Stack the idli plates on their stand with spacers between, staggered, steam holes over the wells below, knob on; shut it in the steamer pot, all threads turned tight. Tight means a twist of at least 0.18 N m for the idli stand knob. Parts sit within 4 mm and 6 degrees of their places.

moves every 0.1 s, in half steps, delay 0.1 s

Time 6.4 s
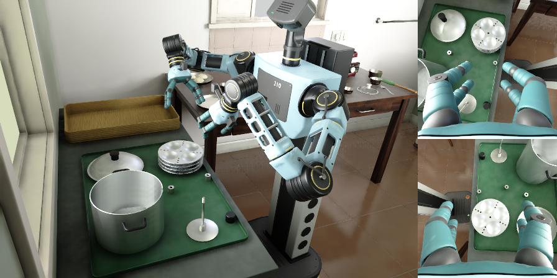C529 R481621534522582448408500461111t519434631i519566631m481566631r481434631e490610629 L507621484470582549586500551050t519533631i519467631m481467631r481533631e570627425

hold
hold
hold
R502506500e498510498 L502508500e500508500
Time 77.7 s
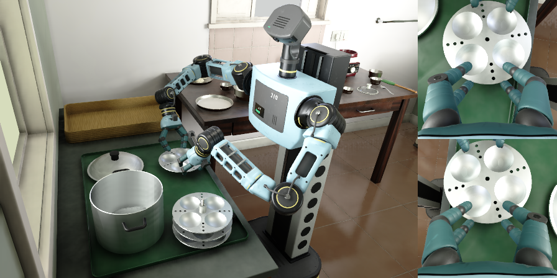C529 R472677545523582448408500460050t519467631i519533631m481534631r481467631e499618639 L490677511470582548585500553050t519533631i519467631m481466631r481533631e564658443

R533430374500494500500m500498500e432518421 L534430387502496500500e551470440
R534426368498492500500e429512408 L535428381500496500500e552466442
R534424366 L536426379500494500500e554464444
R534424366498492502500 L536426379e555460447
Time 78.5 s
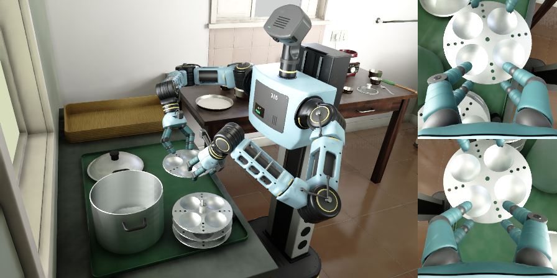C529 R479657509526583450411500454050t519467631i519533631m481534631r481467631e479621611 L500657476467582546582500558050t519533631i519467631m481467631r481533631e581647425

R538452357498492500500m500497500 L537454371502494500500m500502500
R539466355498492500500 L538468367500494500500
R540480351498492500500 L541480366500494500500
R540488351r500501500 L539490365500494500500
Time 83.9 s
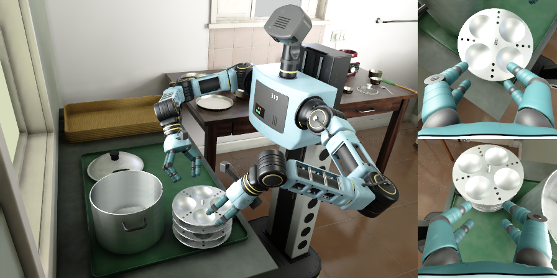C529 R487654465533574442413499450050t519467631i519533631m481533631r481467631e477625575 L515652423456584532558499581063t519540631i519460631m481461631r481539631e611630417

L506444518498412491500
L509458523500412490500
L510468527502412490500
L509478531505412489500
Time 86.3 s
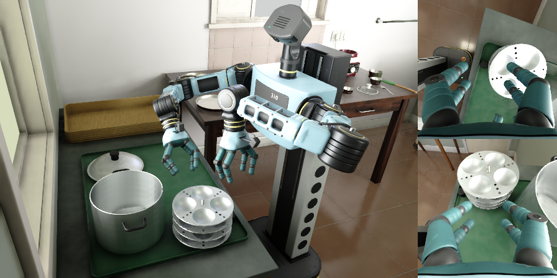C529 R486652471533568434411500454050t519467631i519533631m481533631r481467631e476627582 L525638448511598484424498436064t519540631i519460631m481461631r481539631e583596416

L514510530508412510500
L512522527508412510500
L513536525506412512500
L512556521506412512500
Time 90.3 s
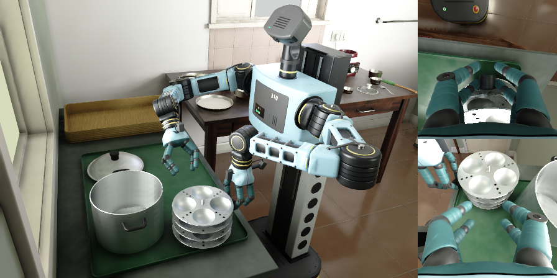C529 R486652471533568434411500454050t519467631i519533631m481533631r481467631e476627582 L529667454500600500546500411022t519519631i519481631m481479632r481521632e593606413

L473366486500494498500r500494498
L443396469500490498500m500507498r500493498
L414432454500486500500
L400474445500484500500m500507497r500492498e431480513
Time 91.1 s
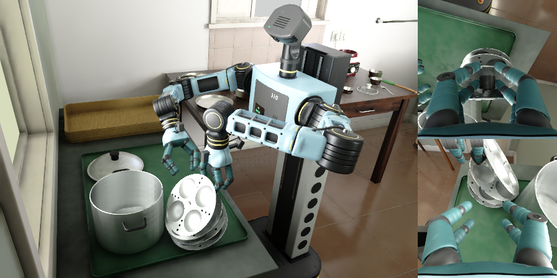C529 R485652471533568434411500454050t519467631i519533631m481533631r481467631e476627582 L509647443501600501556500417022t519519631i519481631m481480631r481521632e581598416

Lm500508497
Lm500509497r500490497
hold
hold
L507502506r500490497
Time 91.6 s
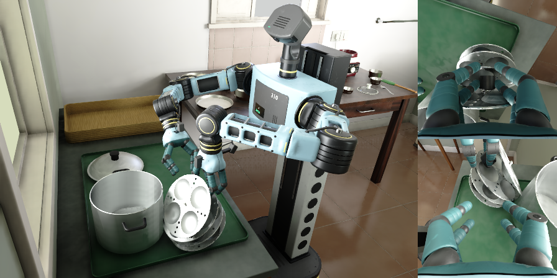C529 R486652471533568434411500454050t519467631i519533631m481533631r481467631e476627582 L505649441501600500558499418022t519519631i519481631m481480631r481520631e578599417

L512504509m500510497
L518506512
L520506513r500489497
L522506513m500511497
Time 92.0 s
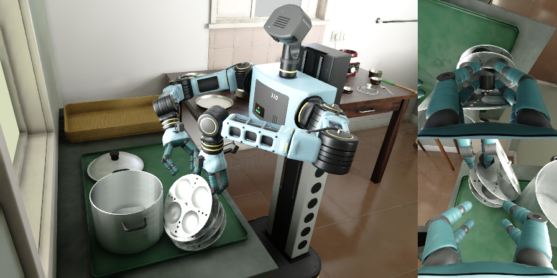C529 R486652471533568434411500454050t519467631i519533631m481533631r481467631e476627582 L507650442500600500558499418022t519519631i519481631m481480631r481520631e579599417

L522506513
L522506513
L520508513r500489497
L520508513m500512497
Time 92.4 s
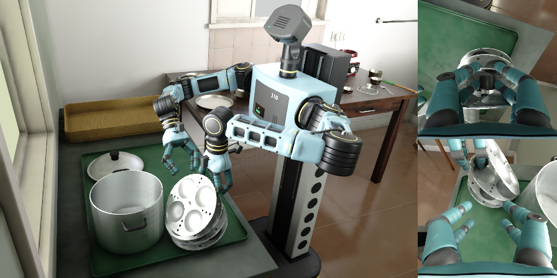C529 R486652471533568434411500454050t519467631i519533631m481533631r481467631e476627582 L510651444500600499558500418022t519519631i519481631m481480631r481520631e581600416

L520508513
L520508513r500488496
L520508513
L514506509m500513496
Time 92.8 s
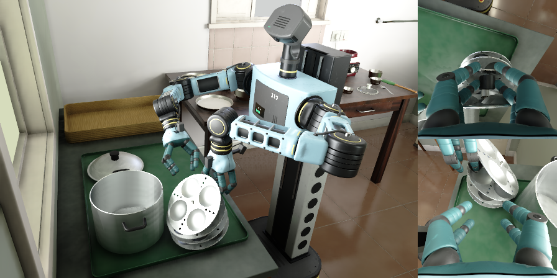C529 R486652471533568434411500454050t519467631i519533631m481533631r481467631e476627582 L513652446500600499558500418022t519519631i519481631m481480631r481520631e583600415

hold
hold
hold
Lm500514496r500487496
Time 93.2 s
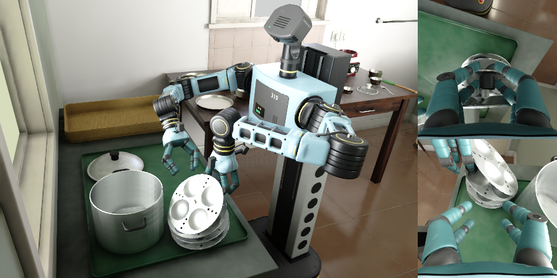C529 R486652471533568434411500454050t519467631i519533631m481533631r481467631e476627582 L515653447500600499558500418022t519519631i519481631m481480631r481520631e584601415

hold
L502500502
L507502506m500514495
L512506509
L516510512m500515495
L518510512r500486496
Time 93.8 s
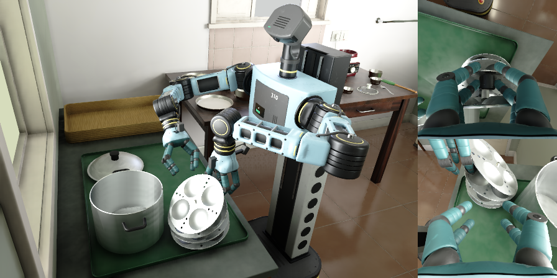C529 R486652471533568434411500454050t519467631i519533631m481533631r481467631e476627582 L515654447500600499558499418022t519519631i519481631m481480631r481520631e585601415

L520510513
L520510513
L518512510r500486495
L516512512
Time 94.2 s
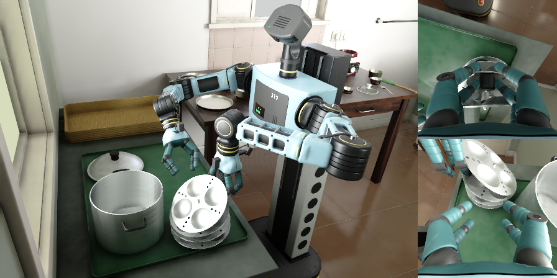C529 R486652471533568434411500454050t519467631i519533631m481533631r481467631e476627582 L518655449500600499558499418022t519519631i519481631m481480631r481520632e586602415

L516512510m500515495
L516512512r500485495
L516510510
L516508510m500516494
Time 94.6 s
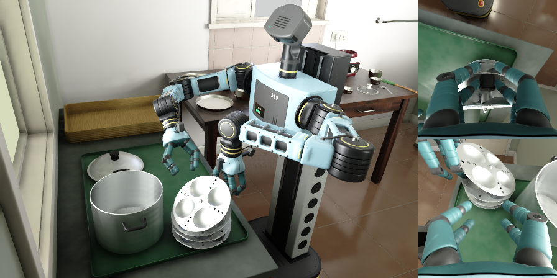C529 R486652471533568434411500454050t519467631i519533631m481533631r481467631e476627582 L521657451500600499558500418022t519519631i519481631m481480631r481520631e588602414

L514506509
L514504509
L514502509
L514500509m500516494r500485494
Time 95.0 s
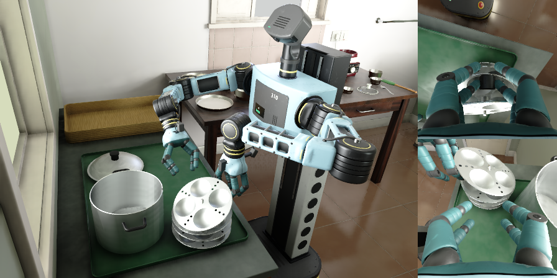C529 R486652471533568434411500454050t519467631i519533631m481533631r481467631e476627582 L523659452500600500558499418022t519519631i519481631m481480631r481520631e589603414

L514500509
L514500509
L512500509r500484494
L512500509m500517494
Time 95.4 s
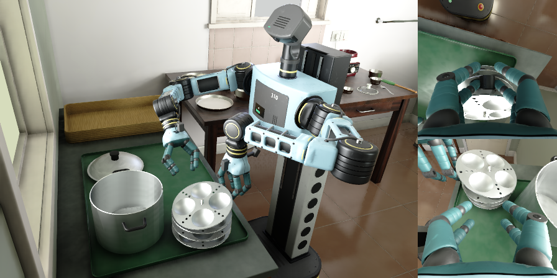C529 R486652471533568434411500454050t519467631i519533631m481533631r481467631e476627582 L525659453500600500558499418022t519519631i519481631m481480631r481520631e590603414

L512498509
L514498511
L514498509
L514500509
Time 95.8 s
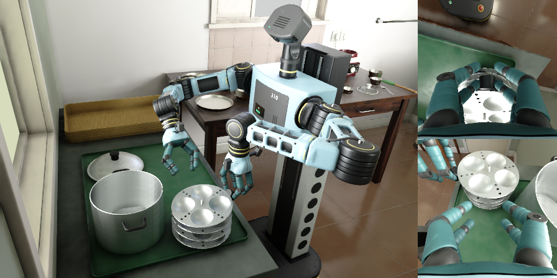C529 R486652471533568434411500454050t519467631i519533631m481533631r481467631e476627582 L527659454500600500558499418022t519519631i519481631m481480631r481520631e591603414

L512500509r500483494
L512500509
L514500511
L518500512
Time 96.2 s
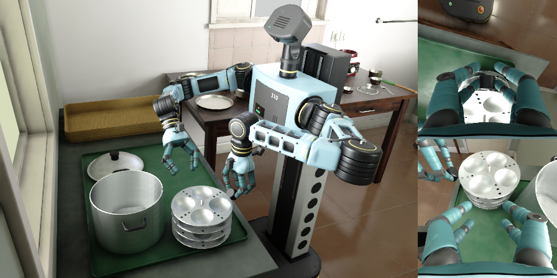C529 R486652471533568434411500454050t519467631i519533631m481533631r481467631e476627582 L528659455500600500558499418022t519519631i519481631m481480631r481520631e592604414

L519500515
L522498513m500518493
L516498510e508494500
hold
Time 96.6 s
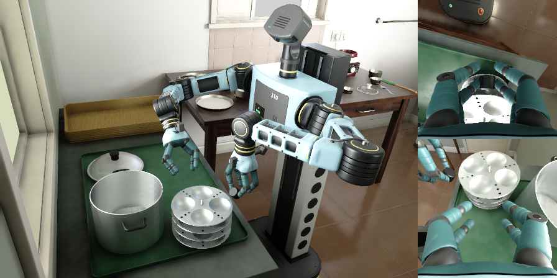C529 R486652471533568434411500454050t519467631i519533631m481533631r481467631e476627582 L531659457500600500558499418022t519519631i519481631m481480631r481520631e594604414

Lr500482494
hold
hold
R490496510 L497500512500506500500
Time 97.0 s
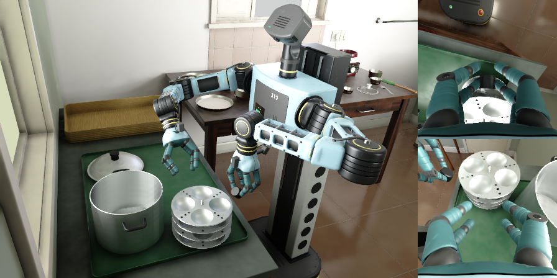C529 R486652471533568434411500454050t519467631i519533631m481533631r481467631e476627582 L532659458500600500558499418022t519519631i519481631m481480631r481520631e594603414

R476492517 L493504521500514500500
R457488525 L486506534500526500500
R446486531 L480510545500534500500
R439486535 L474512553502542502500r500481493
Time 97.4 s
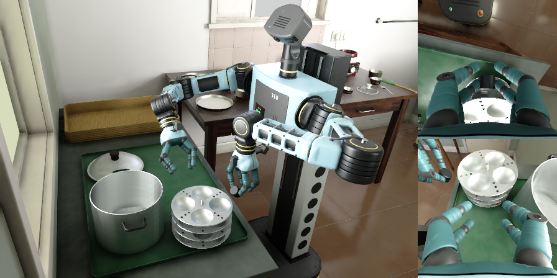C529 R483651473533568434411500454050t519467631i519533631m481533631r481467631e476627584 L531660460501600500553499415022t519519631i519481631m481480631r481520631e592603414

R438486537 L468516560501548504500m500519493
R445486533 L459522565500550508500
R455488527 L448528566497548512500
R471492518 L435534561498542518500e421502525
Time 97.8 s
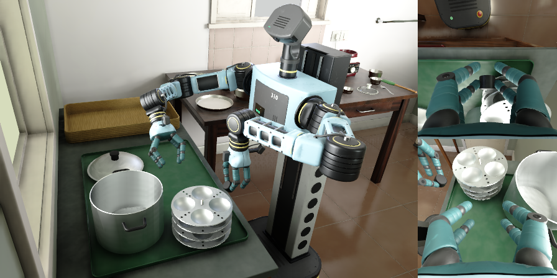C529 R473649478534568434411500454050t519467631i519533631m481533631r481467631e476626586 L526662468499600500531500405022t519519631i519481631m481480631r481520631e582602415

L424540557497536524500
L417544551498530528500
L416546545497524530500
R502498500 L426544539498520528500
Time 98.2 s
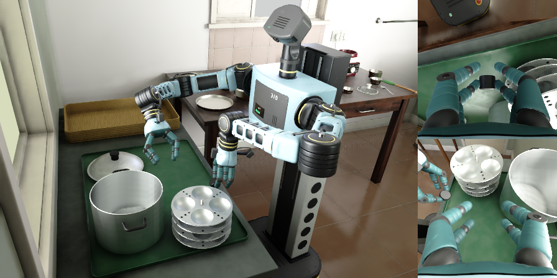C529 R469648480534568434411500454050t519467631i519533631m481533631r481467631e476626587 L515668477489599499510500401022t519519631i519481631m481480631r481520631e569603419

L438542531499516524500r500480493
L454542522
L470542514500506510500
L482542508r500480492
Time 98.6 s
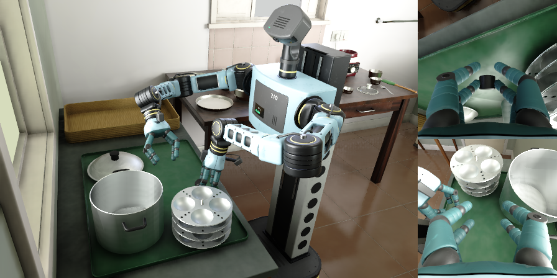C529 R469648480533568434411500454050t519467631i519533631m481533631r481467631e476625587 L504675483477597500500500400022t519519631i519481631m481480631r481520631e562607423

L488542506m500520492
L493534503
L498526502
L500516500
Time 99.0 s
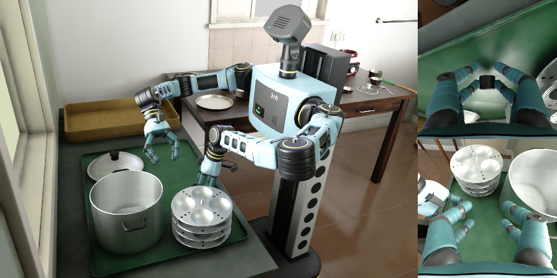C529 R469648480533568434411500454050t519467631i519533631m481533631r481467631e476625587 L501682484475597500499500400022t519519631i519481631m481480631r481520631e559610424

L504510501
L506506501500500498500
L506504501501500494500
L506504501500500490500
